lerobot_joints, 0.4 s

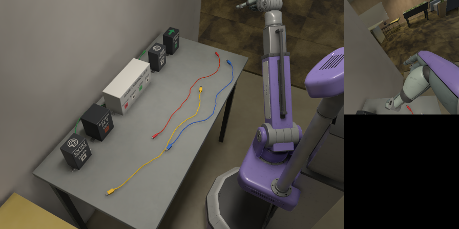R joints 56 133 100 7 -71 70, 452 -481 369, 86 -8 -50, -16 -98 -12, 65, tips 15 -10 122, 16 103 119, 6 37 87, -9 32 79, -19 32 72. Torso joints 426. Base. Camera 75 938 1156, 32 -57 -76, -87 -49 0
{"j1.pos": 55.6, "j2.pos": 132.8, "j3.pos": 99.8, "j4.pos": 7.1, "j5.pos": -71.2, "j6.pos": 70.5, "grip.pos": 70, "thumb_x.pos": 14.9, "thumb_y.pos": -10.0, "thumb_z.pos": 122.0, "index_x.pos": 15.7, "index_y.pos": 103.2, "index_z.pos": 118.6, "middle_x.pos": 6.5, "middle_y.pos": 36.6, "middle_z.pos": 86.9, "ring_x.pos": -8.7, "ring_y.pos": 31.8, "ring_z.pos": 79.1, "little_x.pos": -18.7, "little_y.pos": 32.2, "little_z.pos": 72.0, "t1.pos": 426.4, "forward.pos": 0.0, "left.pos": 0.0, "turn_left.pos": 0.0}

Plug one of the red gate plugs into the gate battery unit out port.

{"j1.pos": 55.6, "j2.pos": 132.8, "j3.pos": 99.6, "j4.pos": 7.1, "j5.pos": -71.2, "j6.pos": 70.5, "grip.pos": 70, "thumb_x.pos": 14.8, "thumb_y.pos": -9.7, "thumb_z.pos": 122.0, "index_x.pos": 15.6, "index_y.pos": 103.3, "index_z.pos": 118.7, "middle_x.pos": 6.5, "middle_y.pos": 36.5, "middle_z.pos": 86.7, "ring_x.pos": -8.7, "ring_y.pos": 31.5, "ring_z.pos": 78.9, "little_x.pos": -18.0, "little_y.pos": 32.4, "little_z.pos": 70.9, "t1.pos": 426.4, "forward.pos": -17.8, "left.pos": 65.3, "turn_left.pos": 0.0}
